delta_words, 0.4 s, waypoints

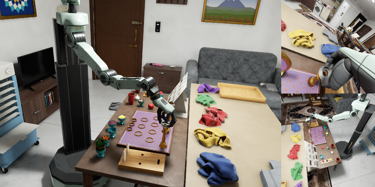R 183 668 1152, 1 100 0, 86 -1 -50, 41, tips 19 24 148, 31 83 150, 8 86 150, -14 52 67. Base. Camera 1642, 2 39 92, 100 -5 0

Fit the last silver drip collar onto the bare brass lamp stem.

R right 1 down 9 near 1 tipaway 0 close 15t501515497i499491498m501491497r500500500 B500500500
